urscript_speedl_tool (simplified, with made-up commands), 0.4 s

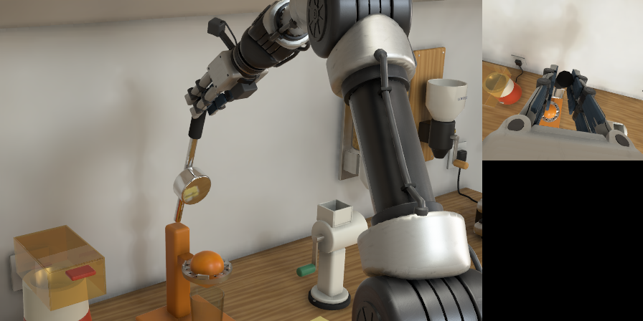R -65 301 1265, -49 60 63, 78 0 62, 26. Camera 1726, 0 31 95, 100 -2 0

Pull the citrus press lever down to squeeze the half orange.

speedl(in_tool([-0.216, 0.000, -0.081, -0.01, -0.39, 0.00]), a=5)
rq_move(255)
